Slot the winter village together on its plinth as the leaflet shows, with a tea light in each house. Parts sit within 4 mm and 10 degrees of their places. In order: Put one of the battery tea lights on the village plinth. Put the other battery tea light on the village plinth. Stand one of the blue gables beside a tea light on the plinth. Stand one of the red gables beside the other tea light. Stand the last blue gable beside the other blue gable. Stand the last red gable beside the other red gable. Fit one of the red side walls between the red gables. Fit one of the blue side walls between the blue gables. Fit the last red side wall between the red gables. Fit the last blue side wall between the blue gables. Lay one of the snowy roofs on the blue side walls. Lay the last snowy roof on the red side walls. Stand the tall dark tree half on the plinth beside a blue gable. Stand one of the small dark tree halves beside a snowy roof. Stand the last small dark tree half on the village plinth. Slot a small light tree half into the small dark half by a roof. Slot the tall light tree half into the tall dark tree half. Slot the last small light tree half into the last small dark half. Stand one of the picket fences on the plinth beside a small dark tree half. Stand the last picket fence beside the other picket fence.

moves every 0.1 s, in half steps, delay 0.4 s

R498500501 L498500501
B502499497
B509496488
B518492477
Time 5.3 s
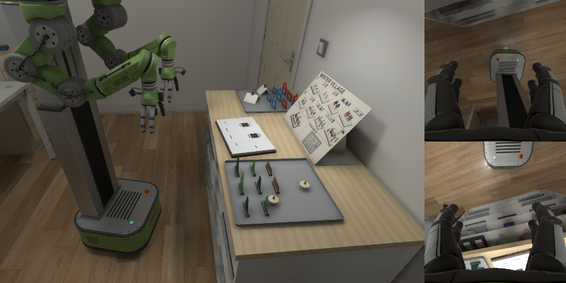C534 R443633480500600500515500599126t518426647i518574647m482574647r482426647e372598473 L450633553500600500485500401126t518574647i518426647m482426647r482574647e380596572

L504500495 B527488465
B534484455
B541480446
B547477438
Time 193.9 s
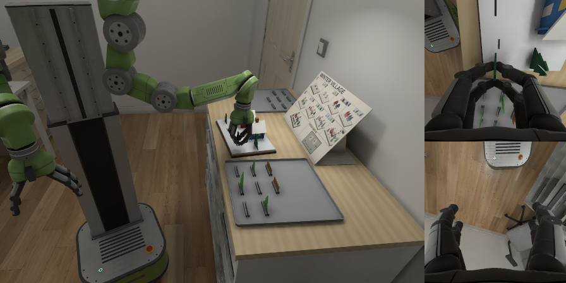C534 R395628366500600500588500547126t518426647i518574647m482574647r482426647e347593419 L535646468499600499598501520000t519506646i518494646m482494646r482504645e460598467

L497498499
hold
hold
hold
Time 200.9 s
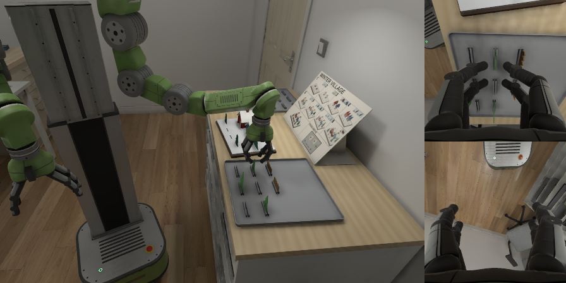C534 R395628366500600500588500547126t518426647i518574647m482574647r482426647e347593419 L548645436500600500600500509024t519520647i518480647m482480647r482520647e475595456

Lt500494500i500506500m500506500r500495500
Lt500494500i500506500m500505500r500495500
Lt500494500i500506500m500506500r500495500
Lt500499500i500501500m500506500r500495500
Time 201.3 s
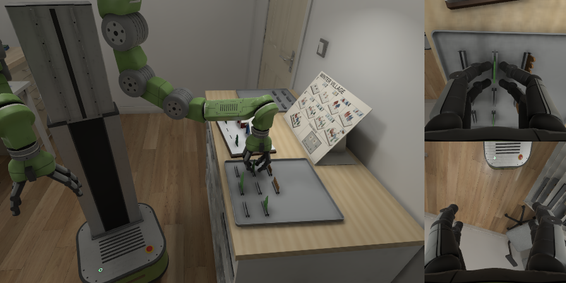C534 R395628366500600500588500547126t518426647i518574647m482574647r482426647e347593419 L548655435500600500600500509010t519513647i518487647m482486647r482514647e474599456

Lt500498499i500504499m500502500r500499500
Lt500489494i500517491m500513493r500487493
Lt500479488i500530482m500526483r500474484
Lt500473484i500537474m500533476r500466477
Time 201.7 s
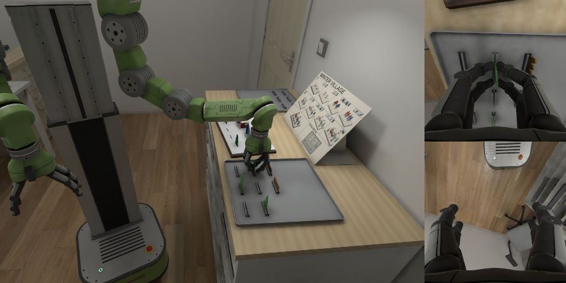C534 R395628366500600500588500547126t518426647i518574647m482574647r482426647e347593419 L548656436500600500600500509000t519508647i518492648m482492647r482509647e474599456

L497486499r500468478
L497472502t500475485m500531478
L496458508500496500500
L493450519500490500500
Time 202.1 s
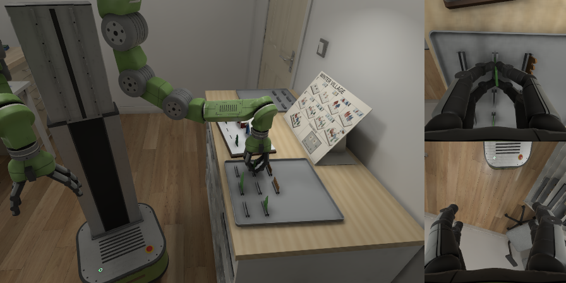C534 R395628366500600500588500547126t518426647i518574647m482574647r482426647e347593419 L548656436500600500600500509000t519507646i518493647m482495646r482506646e474599456

L489452538501480502500
L482460557501470502500
L482466567503466501500
L481470570503464501500
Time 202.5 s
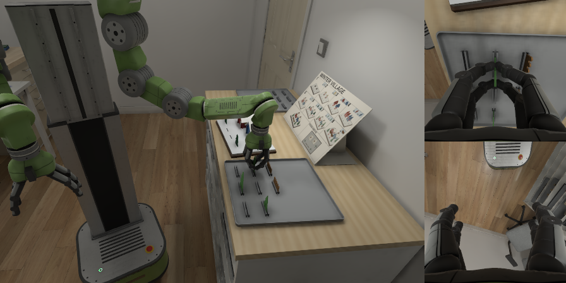C534 R395628366500600500588500547126t518426647i518574647m482574647r482426647e347593419 L548651436500600500600500510000t519506646i518493647m482496645r482505645e474598456

L480470571503464501500
L478470569503464501500
L480472568501462502500
L480474568501464502500
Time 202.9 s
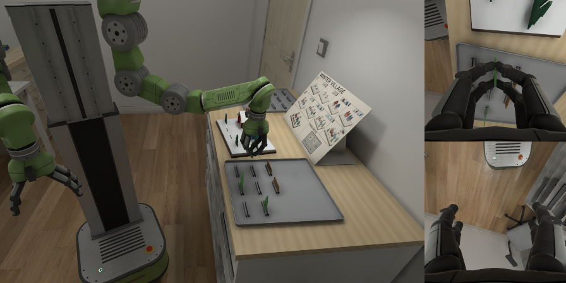C534 R395628366500600500588500547126t518426647i518574647m482574647r482426647e347593419 L545642447500600501596500529000t519506646i518493647m482496645r482505645e471596460

L481480570503464501500
L481488570503464501500
L480494571503464501500
L480496571502464499500
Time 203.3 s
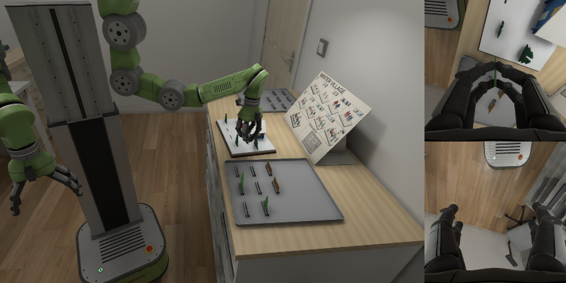C534 R395628366500600500588500547126t518426647i518574647m482574647r482426647e347593419 L541636462500600502584500554000t519506646i518493647m482496645r482505645e468594465

L480496568502464499500
L480496568503464501500
L480496568504464499500
L480498571503462498500
